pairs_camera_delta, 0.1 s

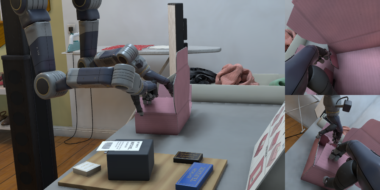R 6 41 1467, 20 80 57, 34 -60 73, 46, tips 15 16 124, 23 75 125, 6 78 125, -10 40 66, -21 39 59. L 82 28 1665, 13 98 12, -98 15 -13, 96, tips 14 20 118, 21 -108 123, 4 -104 126, -12 -99 122, -28 -98 105. Base. Camera 1225, -4 -97 -22

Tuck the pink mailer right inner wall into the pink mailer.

R: position x=+5 y=+3 z=+15 rotation rx=+0.7 ry=+0.1 rz=-0.2 grip=+2 thumb thumb_x=+0 thumb_y=+1 thumb_z=+0 index index_x=+0 index_y=+4 index_z=+0 middle middle_x=+0 middle_y=+0 middle_z=+0 ring ring_x=+0 ring_y=+0 ring_z=-1 little little_x=-1 little_y=+0 little_z=+0 | L: position x=-2 y=+8 z=+2 rotation rx=+0.1 ry=-0.4 rz=+2.1 thumb thumb_x=+1 thumb_y=-1 thumb_z=+1 index index_x=+0 index_y=+5 index_z=+2 middle middle_x=+0 middle_y=+0 middle_z=+0 ring ring_x=+0 ring_y=-1 ring_z=+0 little little_x=+0 little_y=-1 little_z=+0 | base forward=+0 left=+0 turn_left=+0.0
